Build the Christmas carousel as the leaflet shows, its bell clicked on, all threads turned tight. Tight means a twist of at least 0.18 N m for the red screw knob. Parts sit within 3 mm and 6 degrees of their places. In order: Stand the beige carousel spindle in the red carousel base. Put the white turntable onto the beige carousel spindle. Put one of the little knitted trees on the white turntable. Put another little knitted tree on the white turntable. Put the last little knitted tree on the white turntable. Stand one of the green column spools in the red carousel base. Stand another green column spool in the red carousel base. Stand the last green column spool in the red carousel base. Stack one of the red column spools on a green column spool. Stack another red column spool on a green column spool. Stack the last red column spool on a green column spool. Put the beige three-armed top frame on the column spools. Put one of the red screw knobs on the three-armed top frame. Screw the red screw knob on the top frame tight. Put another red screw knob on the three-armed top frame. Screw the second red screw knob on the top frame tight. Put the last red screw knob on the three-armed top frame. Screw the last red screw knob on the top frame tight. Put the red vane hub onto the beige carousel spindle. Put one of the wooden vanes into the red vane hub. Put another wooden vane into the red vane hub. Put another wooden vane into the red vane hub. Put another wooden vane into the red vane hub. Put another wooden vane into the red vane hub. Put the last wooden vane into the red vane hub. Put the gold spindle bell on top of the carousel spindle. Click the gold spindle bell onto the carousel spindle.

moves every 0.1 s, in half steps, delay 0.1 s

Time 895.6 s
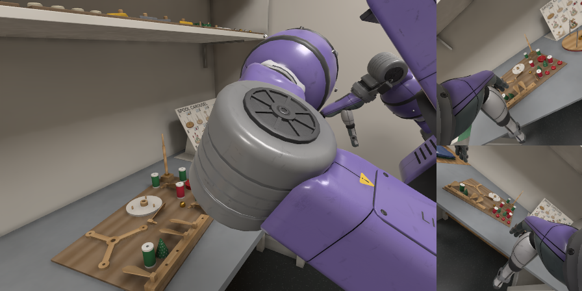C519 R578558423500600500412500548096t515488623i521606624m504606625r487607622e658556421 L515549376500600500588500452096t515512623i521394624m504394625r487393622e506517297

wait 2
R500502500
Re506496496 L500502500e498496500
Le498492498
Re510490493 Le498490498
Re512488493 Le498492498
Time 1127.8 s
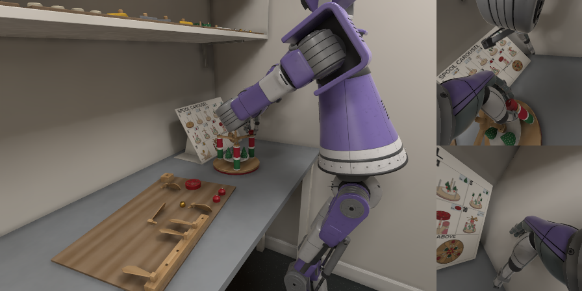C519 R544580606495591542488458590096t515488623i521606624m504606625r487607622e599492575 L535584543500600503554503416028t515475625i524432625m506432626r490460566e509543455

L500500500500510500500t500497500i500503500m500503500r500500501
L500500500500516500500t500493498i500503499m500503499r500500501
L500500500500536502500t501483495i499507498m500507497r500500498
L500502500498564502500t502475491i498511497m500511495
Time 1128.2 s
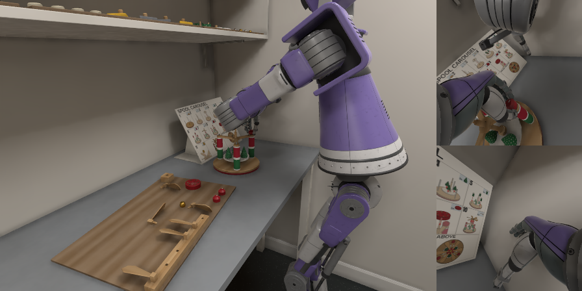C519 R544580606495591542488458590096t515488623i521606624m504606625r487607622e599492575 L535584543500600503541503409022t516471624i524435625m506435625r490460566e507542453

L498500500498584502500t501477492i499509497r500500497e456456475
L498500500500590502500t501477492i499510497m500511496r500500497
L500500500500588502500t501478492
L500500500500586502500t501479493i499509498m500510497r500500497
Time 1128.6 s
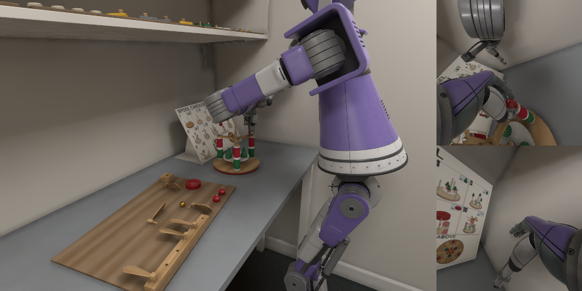C519 R544580606495591542488458590096t515488623i521606624m504606625r487607622e599492575 L535584543499600502477502403020t516470624i524436625m506435625r490460561e499532450

L498502502500584500500t500481494i499508498m500509497r500500497e492458525
L498500502500580500500t500483495i499507498
L498500502500580502500t500485496i498505499m500507498r500499497
L500500502500586502500t499487496m500506498
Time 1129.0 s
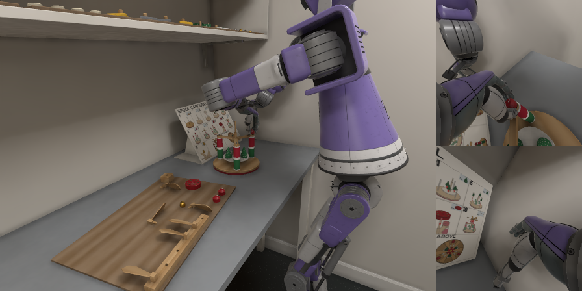C519 R544580606495591542488458590096t515488623i521606624m504606625r487607622e599492575 L535584543499600503425501434020t517470624i524435625m506435625r490459558e500527456

L502500502500576502500t498488497i499505499m500505498
L502500502500540500500t498490497i499505499r500499499
Li500504499m500504498
Lt498490497i499503499m500504499r500498499
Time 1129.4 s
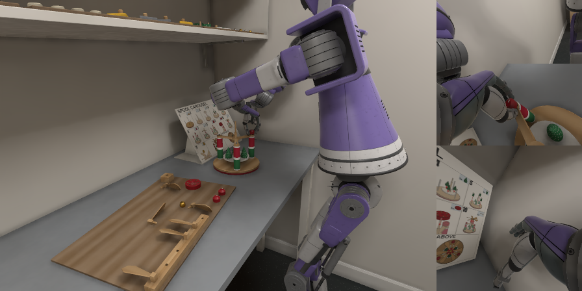C519 R544580606495591542488458590096t515488623i521606624m504606625r487607622e599492575 L535584543500600504407502463021t517471624i524435625m506435625r490458556e505527463

hold
L502500500500498500500t499494498i500502499m500503499
L502500500500488500500t500499500i500501500m500501500r500501500
L500500500500470500500t500501500i500499500m500499500r500501501
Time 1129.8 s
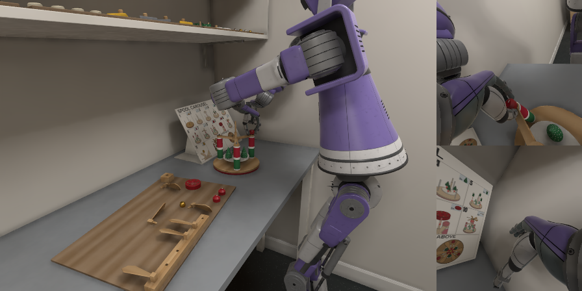C519 R544580606495591542488458590096t515488623i521606624m504606625r487607622e599492575 L535584543500600504409501460023t516473624i524435625m506435625r490457556e504527462

L498502500498442500500t500501500i500498500m500498500e471494462
L498502500498422498500t501501500i500497500m500497500
L502500498502414496500t501502500i500497500e473500454
L502500498502416496500e491530458
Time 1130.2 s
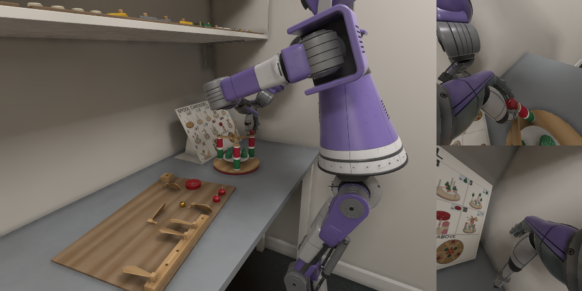C519 R544580606495591542488458590096t515488623i521606624m504606625r487607622e599492575 L535584543499600502442501419027t517474624i524432625m506432625r490458556e498527453

L502500500502414496500t499501500m500499500r500502504
L500502500500410498500r500501505
L500500502500408498500t498501500m500499500r500501505
L500500502502400498500r500501505
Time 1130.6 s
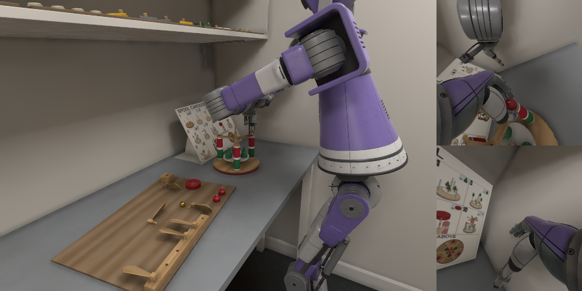C519 R544580606495591542488458590096t515488623i521606624m504606625r487607622e599492575 L535584543500600502505502400029t516475624i524431625m506431625r490459561e501536450

L500498500502406498500r500501504
L500498500500442498500r500500503
L500500500498478500500
L498502500498496502500r500500501
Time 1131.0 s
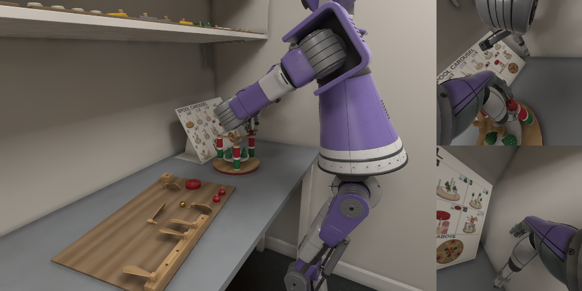C519 R544580606495591542488458590096t515488623i521606624m504606625r487607622e599492575 L535584543500600503548503412030t515476624i524431625m506431625r490460565e508543454

hold
Lt500497500i500502500m500503500
L500502498500504500500t500495500i500504500m500505500
L500502498500508500500t500495500
